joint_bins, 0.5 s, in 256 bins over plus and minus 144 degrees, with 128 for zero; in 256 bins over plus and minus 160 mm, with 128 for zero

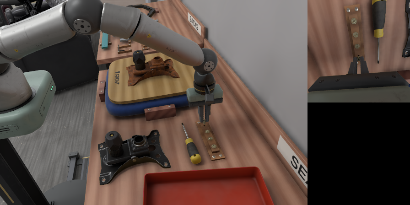R joints 21 68 22 64 -26 53 -83, 695 -109 50, 0 0 -100, -100 4 0, 9. Torso joints 559. Base. Camera 492 -770 624, 4 81 -58, 99 -13 -11

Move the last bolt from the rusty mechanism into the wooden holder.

128 129 128 128 128 127 128 0 128 128 128 128
